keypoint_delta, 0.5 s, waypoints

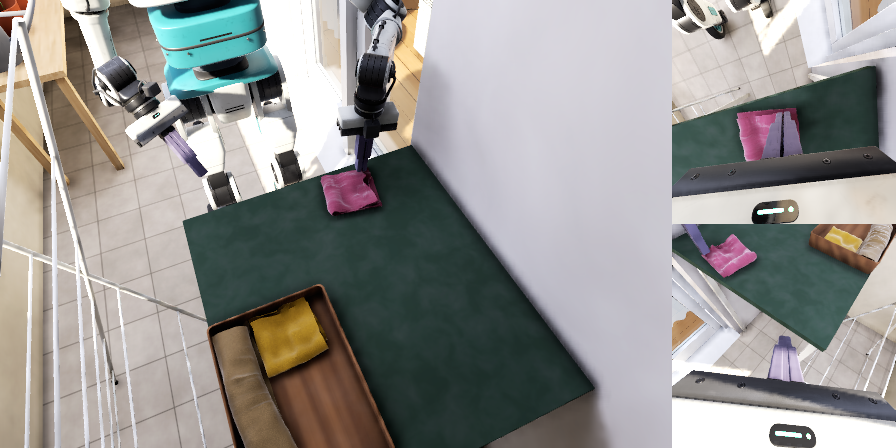R -345 713 662, 52 77 -37, -62 5 -79, 0. L 39 750 705, -8 100 -5, 97 9 23, 2. Base. Camera 784, -3 82 57, 100 3 0

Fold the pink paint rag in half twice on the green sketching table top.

R500500500500499500500499500 L515491506482500492491499494
